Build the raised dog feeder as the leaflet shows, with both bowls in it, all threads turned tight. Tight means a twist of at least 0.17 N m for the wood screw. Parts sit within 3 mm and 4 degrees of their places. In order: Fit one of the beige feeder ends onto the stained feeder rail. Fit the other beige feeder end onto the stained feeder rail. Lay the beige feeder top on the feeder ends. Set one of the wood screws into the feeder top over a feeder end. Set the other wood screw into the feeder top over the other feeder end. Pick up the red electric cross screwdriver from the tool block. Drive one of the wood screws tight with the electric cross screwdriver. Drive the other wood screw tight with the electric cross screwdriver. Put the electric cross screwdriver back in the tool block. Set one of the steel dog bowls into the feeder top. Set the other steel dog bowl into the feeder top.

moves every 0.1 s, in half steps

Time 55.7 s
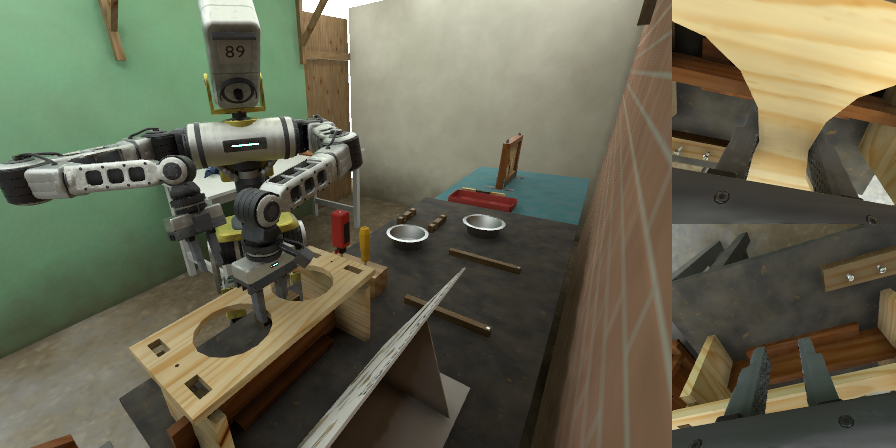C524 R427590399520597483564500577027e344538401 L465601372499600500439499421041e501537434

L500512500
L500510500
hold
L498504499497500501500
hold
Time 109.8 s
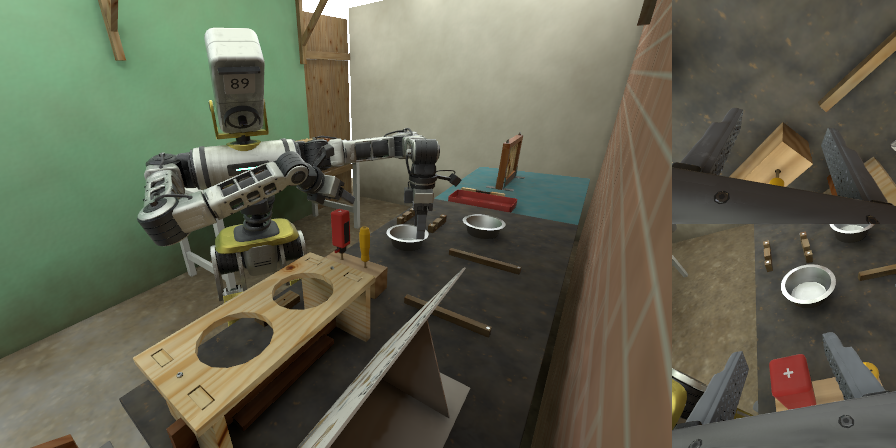C524 R500574462549557566581499441068e408562401 L552596447500600501485501401072e554550519

L500498500
R500500500
hold
R498502499 L502502501502498501500
R486502493 L507502508502488501500
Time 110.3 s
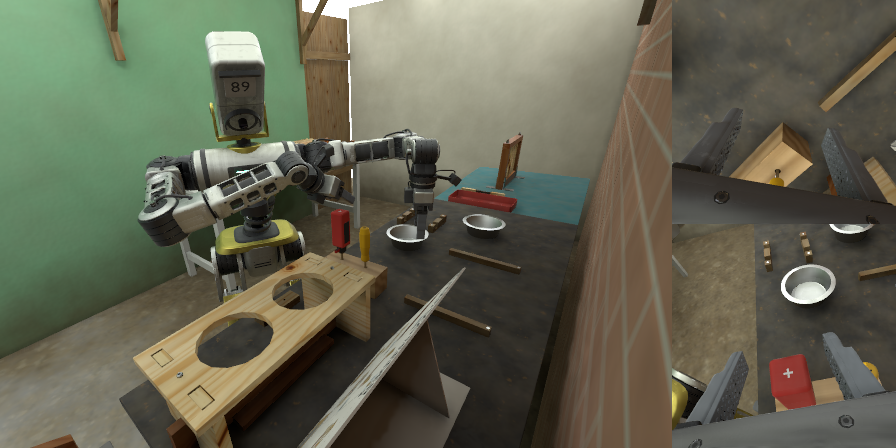C524 R500574462549557566581499441068e408562401 L552596447500600501486500401072e554550518

R468504483500500500506 L516504517501474503500
R443508470 L531508527500456504500
R424512460500500500513 L543510534499442506500
R413516455 L552510534499434506500
R409516455500500500508 L558510535496430507500
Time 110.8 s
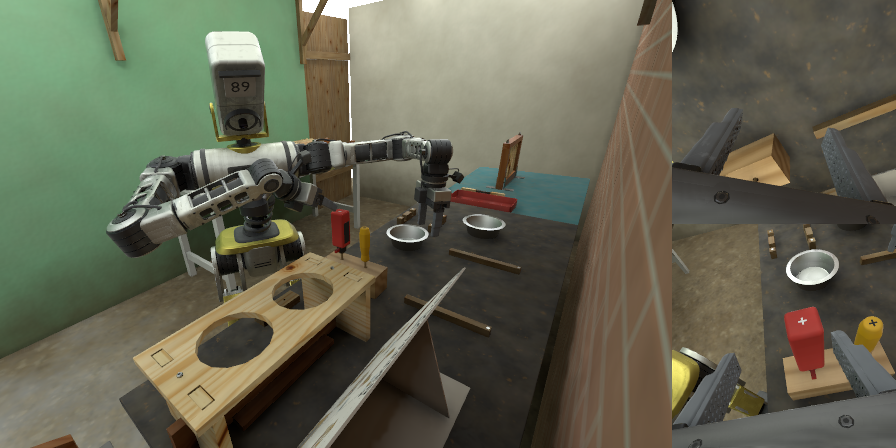C524 R484576453549557565580499440082e391566396 L561597454495600500528501404072e553553525

R407516454 L562512532496428507500
R405518453500498500508 L563512531496428507500
R406518451 L568512526495428504500
R408518452500498500509 L568512524494428503500
R408518452 L570512525494430503500
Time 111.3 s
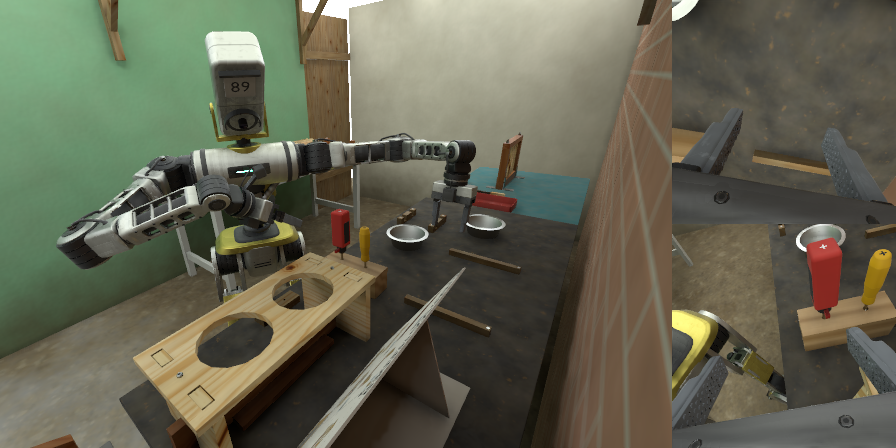C524 R459581441550557566580498440107e363572397 L579601462492599490582501443072e551555532

R405518453501500503503e404500529 L571510524492430503500
R406518451e405496534 L574510523493430501500
R408518452500498500500e410494539 L573512524493428501500
R410518453 L573512524492428498500
R415514456 L572512526492430498500
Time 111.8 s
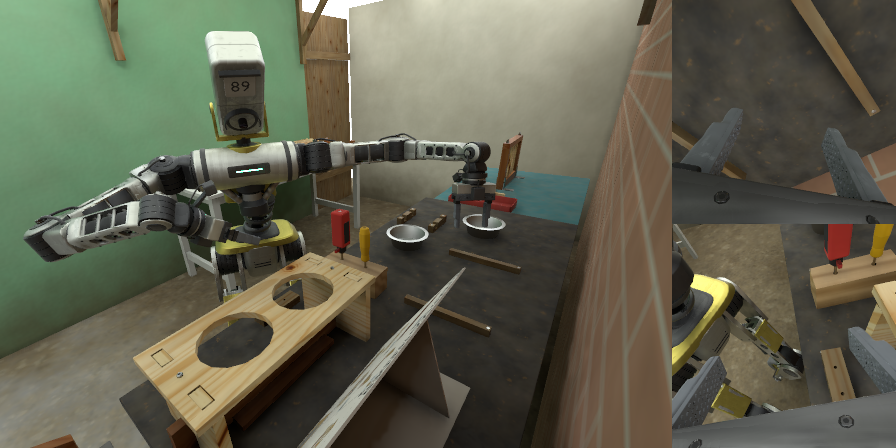C524 R434586428549557566580499441110e338571406 L598604469500598480600501505072e550555533

R431512464 L571510528493430496500
R452510475 L570510530491428495500
R475506487 L568512533492428494500
L566512537494428495500
L565510540495430493500
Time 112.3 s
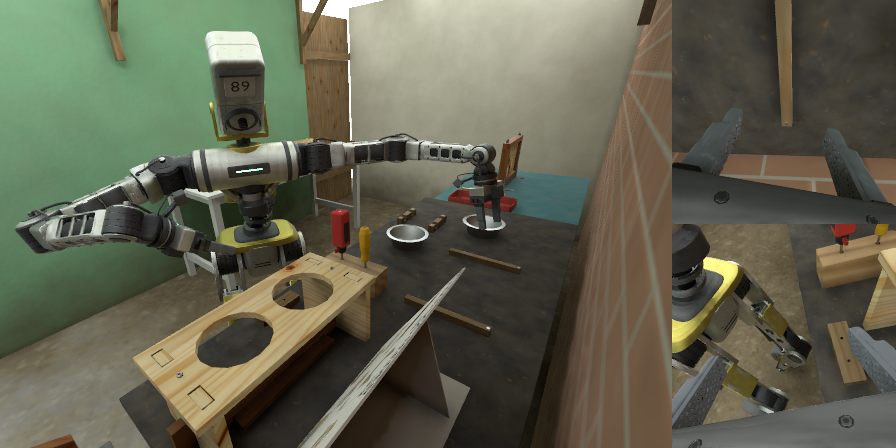C524 R423588422549557566581499441110e330570412 L617607478518596480575500566072e550555533

L560510545495430493500
L555510551496428491500
L550510555496428491500
L545510560498428490500
L540510566500428491500
